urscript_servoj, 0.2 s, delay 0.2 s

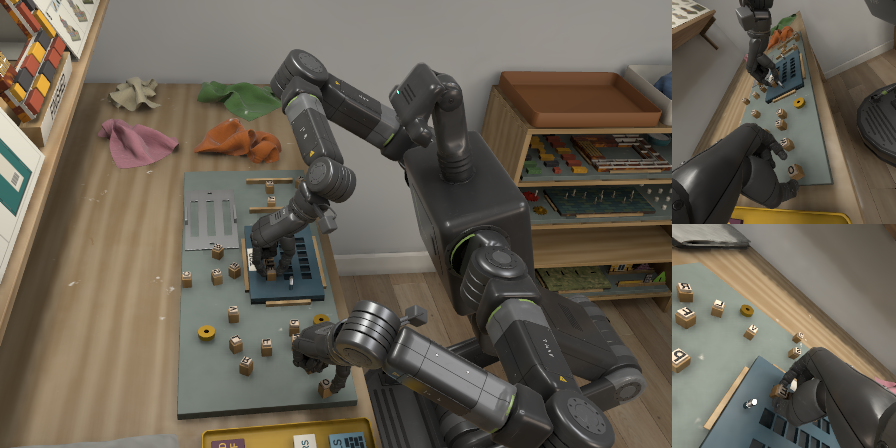R joints 138 10 -99 113 80 -84 105, 470 50 49, 0 0 -100, 100 -2 0, 5, tips 15 33 124, 15 61 126, 6 45 62, -11 43 56, -22 42 51. L joints 112 89 -72 116 123 -80 -38, 410 333 61, 0 0 -100, -37 93 0, 18, tips 15 -23 124, 15 -70 125, 6 -43 74, -10 -40 66, -22 -39 59. Torso joints 94. Base. Camera 592 1049 894, -19 -79 -58, -98 18 8
servoj([2.4149, 0.1737, -1.7206, 1.9698, 1.3931, -1.4747, 1.8344]) # right
rq_move(242) # right
set_thumb([0.015, 0.033, 0.124]) # right
set_index([0.015, 0.061, 0.126]) # right
set_middle([0.006, 0.045, 0.062]) # right
set_ring([-0.011, 0.043, 0.056]) # right
set_little([-0.022, 0.042, 0.051]) # right
servoj([1.9594, 1.5577, -1.2612, 2.0205, 2.1450, -1.3972, -0.6676]) # left
rq_move(206) # left
set_thumb([0.015, -0.023, 0.124]) # left
set_index([0.015, -0.070, 0.125]) # left
set_middle([0.006, -0.043, 0.074]) # left
set_ring([-0.010, -0.040, 0.066]) # left
set_little([-0.022, -0.039, 0.059]) # left
set_torso([0.094])
set_base([0.000, 0.000, 0.0000])

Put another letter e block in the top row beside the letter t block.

servoj([2.4177, 0.1730, -1.7205, 1.9729, 1.3884, -1.4774, 1.8381]) # right
rq_move(233) # right
set_thumb([0.015, 0.030, 0.124]) # right
set_index([0.015, 0.064, 0.126]) # right
set_ring([-0.011, 0.043, 0.055]) # right
set_little([-0.021, -0.039, 0.059]) # left
set_base([0.000, 0.000, -0.0001])
